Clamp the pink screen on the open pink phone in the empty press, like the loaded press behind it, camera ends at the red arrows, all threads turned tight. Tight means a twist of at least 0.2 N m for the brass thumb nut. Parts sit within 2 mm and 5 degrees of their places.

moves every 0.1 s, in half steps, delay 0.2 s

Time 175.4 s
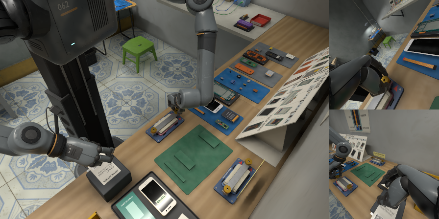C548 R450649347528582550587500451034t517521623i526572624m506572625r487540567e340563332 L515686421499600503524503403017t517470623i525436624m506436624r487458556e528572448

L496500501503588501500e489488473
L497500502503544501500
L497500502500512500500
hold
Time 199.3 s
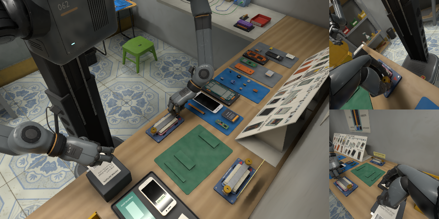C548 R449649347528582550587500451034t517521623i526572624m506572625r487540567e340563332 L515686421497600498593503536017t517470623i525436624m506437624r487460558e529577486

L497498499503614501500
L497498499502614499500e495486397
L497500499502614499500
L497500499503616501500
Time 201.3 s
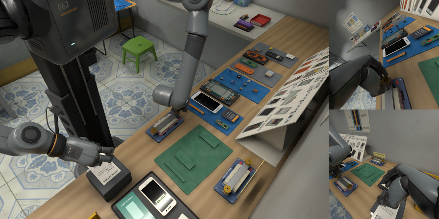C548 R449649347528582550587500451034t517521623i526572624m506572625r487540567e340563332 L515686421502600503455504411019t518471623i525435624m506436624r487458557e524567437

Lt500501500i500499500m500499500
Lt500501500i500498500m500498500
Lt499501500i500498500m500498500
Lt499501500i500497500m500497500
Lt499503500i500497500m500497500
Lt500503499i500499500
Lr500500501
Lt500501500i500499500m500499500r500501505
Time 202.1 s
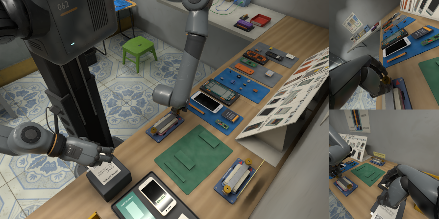C548 R449649347528582550587500451034t517521623i526572624m506572625r487540567e340563332 L515685421502600504455504411026t517474623i525432624m506432624r487458557e525567437

Lt500501501m500498500r500502506
Lr500502506
Li500499500r500500505
hold
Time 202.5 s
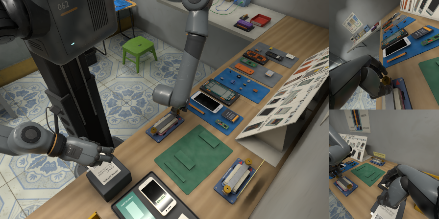C548 R449649347528582550587500451034t517521623i526572624m506572625r487540567e340563332 L515685421502600503455504411030t517477623i526431624m506431624r487459561e525567437

L501500502500476500500
L501500502500436500500r500500501
L503498501500406500500
L504500502498396501500
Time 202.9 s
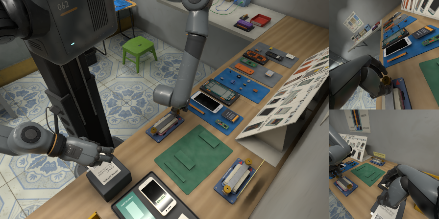C548 R449649347528582550587500451034t517521623i526572624m506572625r487540567e340563332 L514685421502600504461504408031t517477624i526430624m506429624r487459566e525567438

L504500502498394501500e516522559
L502500503500394500500
L501500502500396500500
L501500504498396501500
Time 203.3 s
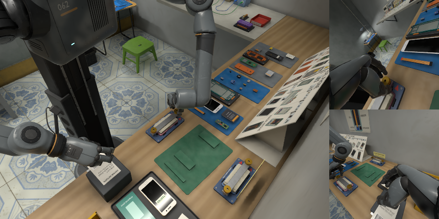C548 R450649347528582550587500451034t517521623i526572624m506572625r487540567e340563332 L515685421499600503532504405031t517477624i526430624m506429624r487460567e528573449

L501500504498396501500
L501500504500394500500
L499500503500394500500
L498500501497394499500
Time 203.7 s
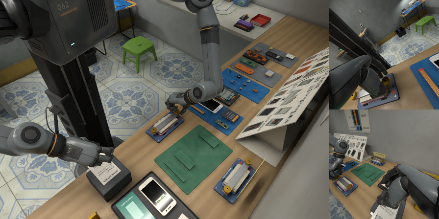C548 R449649347528582550587500451034t517521623i526572624m506572625r487540567e340563332 L515685422497600502589504455031t517477624i526430624m506429624r487460567e530577465

L498502501497394499500e487492598
L498502501499394498500
L498500501499396498500
L497500502497394499500
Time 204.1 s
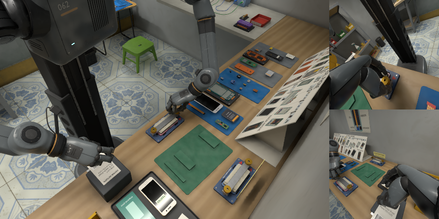C548 R450649347528582550587500451034t517521623i526572624m506572625r487540567e340563332 L515685422497600499595503531031t517477624i526430624m506429624r487460567e529577485

L498500501497416499500
L498500501497460499500
hold
L499502498500500500500
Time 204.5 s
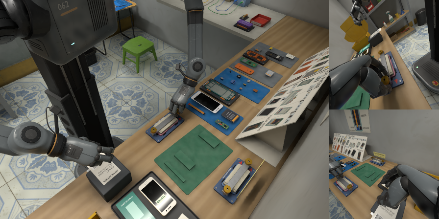C548 R449649347528582550587500451034t517521623i526572624m506572625r487540567e340563332 L515686422498600497549503587031t517477624i526430624m506429624r487460567e523576503

hold
L500500500
Lt500494500i500505500m500505500
Lt500488500i499510500m500510500
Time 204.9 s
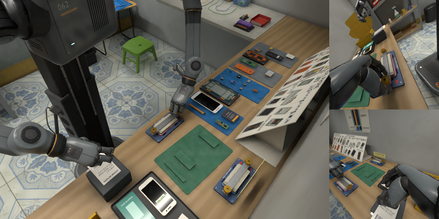C548 R450649347528582550587500451034t517521623i526572624m506572625r487540567e340563332 L515686422498600497548503588031t517477624i526430624m506429624r487460567e523576503

Lt500489500i499511500m500511500
Lt500498499i500500499m500500499
Lt502484494i500506497m500505497r500500498
Lt504470486i499513494m500511493r500500497
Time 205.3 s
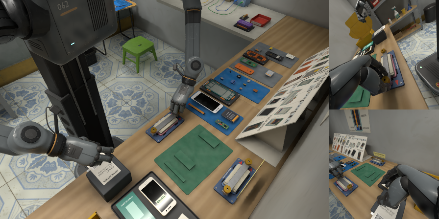C548 R449649347528582550587500451034t517521623i526572624m506572625r487540567e340563332 L515686422498600497548504588020t517471624i525435625m506435625r487460567e523576503

Lt504466484i499517494m500515493r500500497
Lm500516493r500500497
Lt505466484i498520493m500518492r500500497
Lr500500497
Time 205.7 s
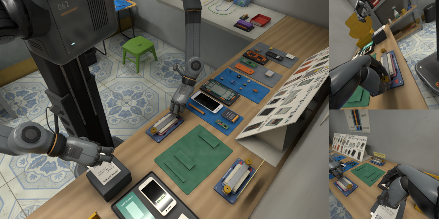C548 R450649347528582550587500451034t517521623i526572624m506572625r487540567e340563332 L515686422498600497548503588017t517468622i525434624m506435624r487460564e523576503

L499498498r500500497
hold
L499498498r500499497
hold
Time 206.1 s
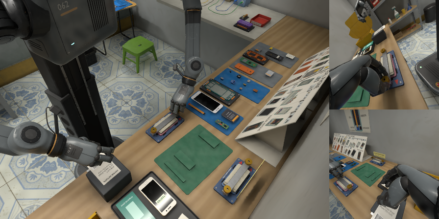C548 R449649347528582550587500451034t517521623i526572624m506572625r487540567e340563332 L515686422498600497548503588017t517468623i525435624m506435624r487460560e523576503

L499498498500514500500
L499498498500542500500r500499499
L499500498500564500500
L499500498500570500500
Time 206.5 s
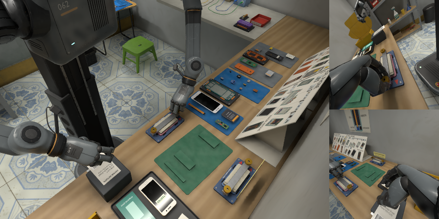C548 R450649347528582550587500451034t517521623i526572624m506572625r487540567e340563332 L515686422498600497551503586017t517468623i525435624m506435624r487459557e523576502

L499498498500572500500
L499498498501572502500
L499498498501572502500
L497498499501570502500
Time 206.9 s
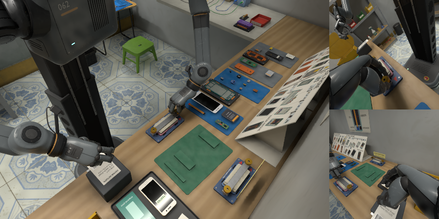C548 R450649347528582550587500451034t517521623i526572624m506572625r487540567e340563332 L515686422497600498586503552017t517469623i525435624m506436623r486458557e527576491

L497498499502572499500
L497498499502572499500
L498498501500556500500
L497498502501528502500
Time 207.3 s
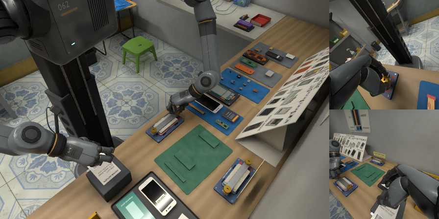C548 R450649347528582550587500451034t517521623i526572624m506572625r487540567e340563332 L515686421497600499600503502017t517469623i525435624m506436624r486458557e530578477

hold
hold
L497498502500526500500e502490474
L497498502500550500500
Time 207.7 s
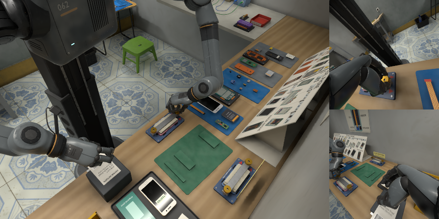C548 R450649347528582550587500451034t517521623i526572624m506572625r487540567e340563332 L515686421496600501597504477017t518469623i525435624m506436624r486458557e530578471

L497498502502560499500
L497498502502558499500
L498498504501538502500
Lt502465483m500515493r500499500
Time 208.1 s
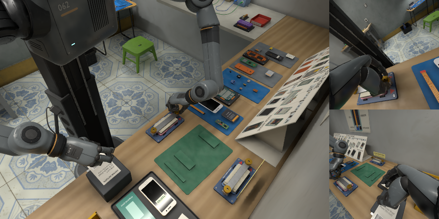C548 R450649347528582550587500451034t517521623i526572624m506572625r487540567e340563332 L515686421498600502584503446017t519469623i525435624m506436623r486458557e530576461

hold
hold
L499498506500526500500
L499498506500548500500
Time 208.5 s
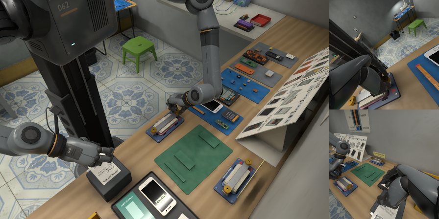C548 R450649347528582550587500451034t517521623i526572624m506572625r487540567e340563332 L515686421497600502577504437016t519469623i525435624m506437624r486457557e530576459

L499498506502538499500
hold
hold
Lt500465483
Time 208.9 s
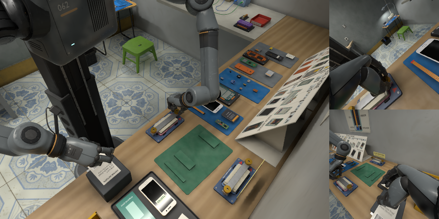C548 R449649347528582550587500451034t517521623i526572624m506572625r487540567e340563332 L515686421498600502562503422016t519469623i525435624m506437624r486457557e529575455

L499498506501506502500
L499498506501526502500
L499498506500544500500
L499498506502536499500
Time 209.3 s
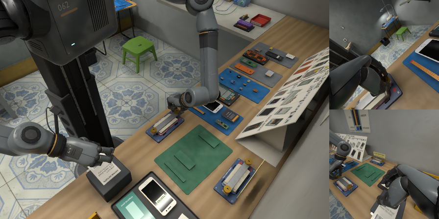C548 R450649347528582550587500451034t517521623i526572624m506572625r487540567e340563332 L515686421498600502560503420016t519469623i525435624m506437624r486457557e529575454

hold
hold
Lt499473489i499515495m500511495
Lt499490498i500505499m500504499
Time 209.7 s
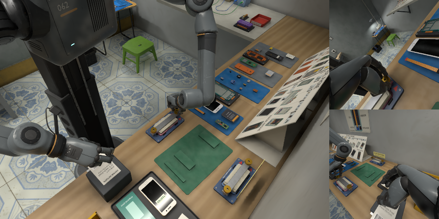C548 R449649347528582550587500451034t517521623i526572624m506572625r487540567e340563332 L515686421499600503542503409016t520469623i525435624m506437624r486457557e528574451

Lt500501500i500499500m500499500
Lt500501500i500499500
L502500503500502500500t499501499i500498500m500498500
Lt499500499i500497500m500498500
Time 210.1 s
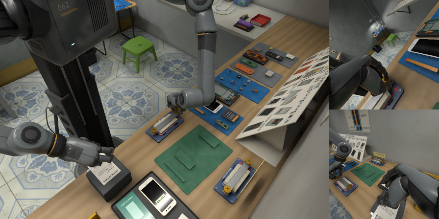C548 R449649347528582550587500451034t517521623i526572624m506572625r487540567e340563332 L515686421499600503542504409019t520471624i525434625m506437624r486457557e528574451

Lt499505499i501494500m500494500r500501501
Lt498505500i500496500m500493500r500501505
Lt497505500i500499500m500496500r500501505
Lt498501500r500501505
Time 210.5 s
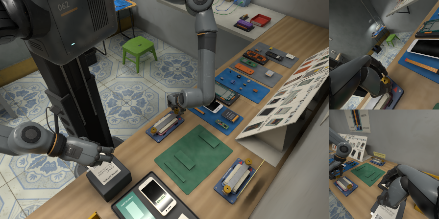C548 R450649347528582550587500451034t517521623i526572624m506572625r487540567e340563332 L515686421499600503541504409026t520474623i526431624m506433624r486457557e528574451

Lt499500500r500501505
Lr500501504
Li500499500r500501503
hold
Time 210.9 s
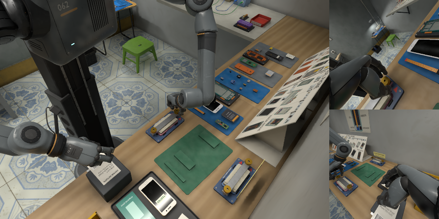C548 R449649347528582550587500451034t517521623i526572624m506572625r487540567e340563332 L515686421499600503541504409032t517478623i526429624m506429624r487459564e528574451

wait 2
L500496500
L500482500
L499466503
L495448511
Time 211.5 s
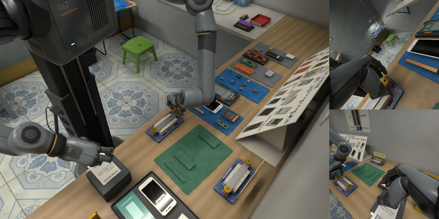C548 R449649347528582550587500451034t517521623i526572624m506572625r487540567e340563332 L515686421499600503541504409033t517478623i526429625m506429624r487460566e529574451

L489436520
L480434542
L471436564e513436551
L468442570
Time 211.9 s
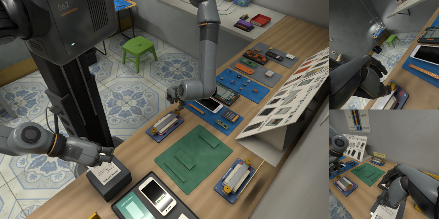C548 R449649347528582550587500451034t517521623i526572624m506572625r487540567e340563332 L514675423499600503541503409033t517478623i526429625m506429624r487460566e531566455

L470450562
L478464546
L486476529
L493488514
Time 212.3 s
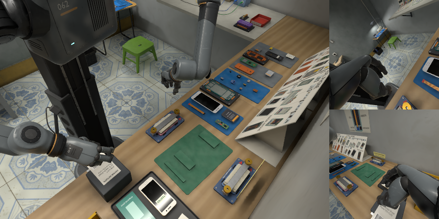C548 R449649347528582550587500451034t517521623i526572624m506572625r487540567e340564332 L507663437499600503541503409033t517478623i526429625m506429624r487460566e533554466

hold
hold
hold
hold
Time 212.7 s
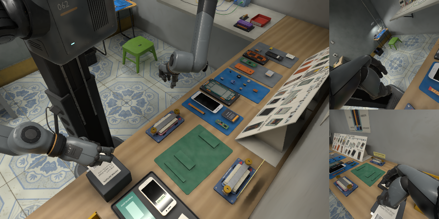C548 R449649347528582550587500451034t517521623i526572624m506572625r487540567e340563332 L506659441499600503541503409033t517478623i526429625m506429624r487460566e532551470

hold
hold
L502500499
hold
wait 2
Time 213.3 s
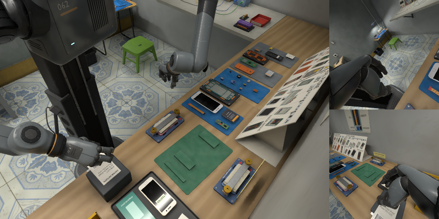C548 R449649347528582550587500451034t517521623i526572624m506572625r487540567e340563332 L506660441499600503541504409033t517478623i526429625m506429624r487460566e533551470

hold
hold
hold
hold
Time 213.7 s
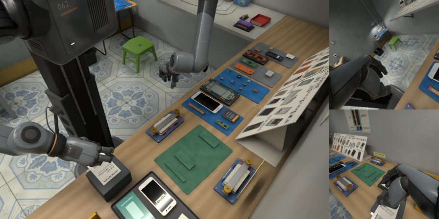C548 R449649347528582550587500451034t517521623i526572624m506572625r487540567e340563332 L506660441499600503541504409033t517478623i526429625m506429624r487460566e533551470

hold
hold
hold
hold
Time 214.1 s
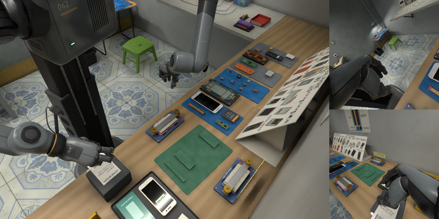C548 R449649347528582550587500451034t517521623i526572624m506572625r487540567e340563332 L506660441499600503541504409033t517478623i526429625m506429624r487460566e533551470

done
